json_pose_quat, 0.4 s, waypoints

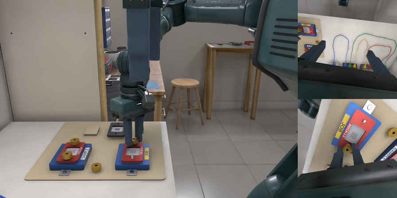R 429 -79 40, 0 1 -100, 65 76 1, 23. L 349 227 314, 0 0 -100, 0 100 0, 110. Base. Camera 302 564 376, 12 -94 -32, -99 -13 0
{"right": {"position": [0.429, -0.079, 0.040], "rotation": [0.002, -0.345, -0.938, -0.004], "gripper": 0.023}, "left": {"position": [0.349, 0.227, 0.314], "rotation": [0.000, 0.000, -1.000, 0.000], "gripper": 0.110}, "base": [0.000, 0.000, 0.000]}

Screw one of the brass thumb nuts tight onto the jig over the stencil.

{"right": {"rotation": [0.004, -0.721, -0.693, -0.004], "gripper": 0.000}}
